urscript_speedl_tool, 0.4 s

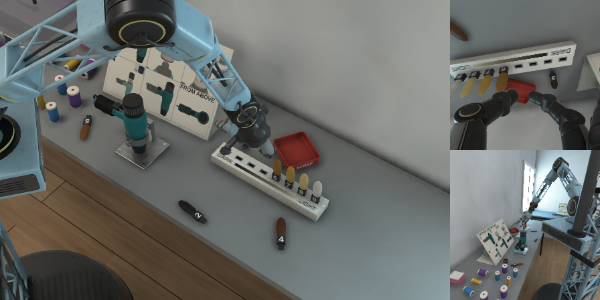R 103 1287 1123, 22 92 32, -68 -9 73, 16, tips 0 -23 175, 30 124 158, 0 16 177, -30 123 158. Base. Camera 1456, 1 76 65, 100 -1 0

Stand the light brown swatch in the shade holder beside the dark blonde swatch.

speedl(in_tool([-0.027, 0.236, -0.078, 0.13, 0.11, 0.53]), a=5)
rq_move(221)
set_thumb([0.000, -0.003, 0.002])
set_index([0.000, 0.004, -0.003])
set_middle([0.000, 0.010, 0.003])
set_ring([0.000, 0.003, -0.003])
set_base([0.000, 0.000, 0.000])
